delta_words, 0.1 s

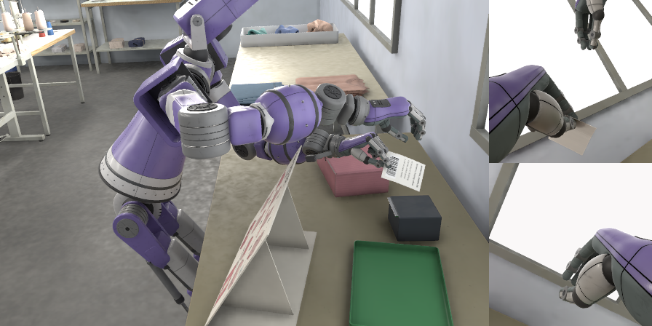R 354 446 1059, 58 80 15, 82 -58 -4, 11, tips 15 34 124, 21 59 125, 4 60 125, -13 60 121. L 340 581 1173, 63 50 -59, -45 86 24, 0, tips 11 -46 123, 17 -52 125, 7 -45 62, -11 -43 56. Base. Camera 1579, -2 43 90, 100 5 0

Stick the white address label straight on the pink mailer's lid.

R open 1t500500500i500500500m500500500r500500500 L left 1 down 1 away 5 tipnear 1 ccw 1 open 1t511473486i506529483m500500500r500500500 B500500500
